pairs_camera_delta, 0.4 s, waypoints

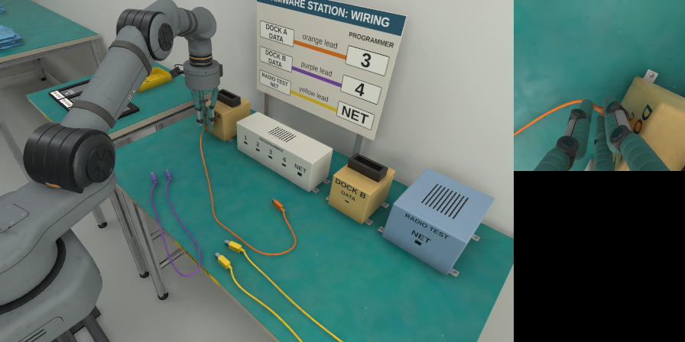R -160 -142 1048, -3 79 61, -38 -57 73, 16. Base. Camera 611, 0 -77 -64

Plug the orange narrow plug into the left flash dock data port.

position x=-3 y=+2 z=-2 rotation rx=-0.4 ry=-0.1 rz=+0.3 grip=+10 | base forward=+0 left=+0 turn_left=+0.0
